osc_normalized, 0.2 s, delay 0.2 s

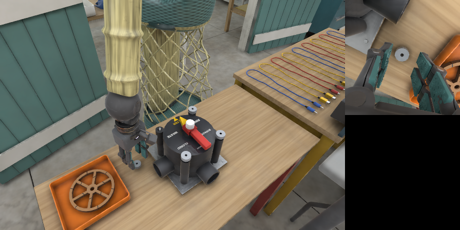R 408 -751 62, 0 0 -100, -1 -100 0, 44. Camera 749 -975 645, -45 55 -71, 77 63 0

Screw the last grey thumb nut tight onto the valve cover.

[0.000, 0.003, 0.004, 0.000, 0.000, 0.000, 0.21]
